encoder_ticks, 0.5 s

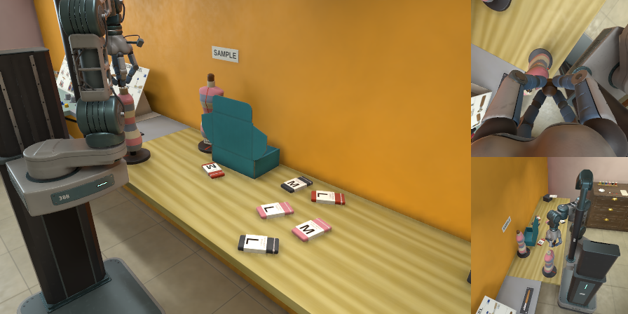R joints -58 -86 -6 98 2 89 -117, -89 315 341, 0 0 -100, -19 -98 0, 22, tips 0 -20 156, 20 0 156, 0 21 156, -21 0 156. Torso joints 576. Base. Camera 1123 -190 634, -68 59 -44, 66 75 -1
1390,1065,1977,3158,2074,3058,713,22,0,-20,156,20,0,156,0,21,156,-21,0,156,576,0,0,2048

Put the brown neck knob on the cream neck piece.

1391,1065,1976,3159,2075,3057,712,7,0,2,144,-16,1,130,0,-15,130,14,1,132,576,-77,1,2039
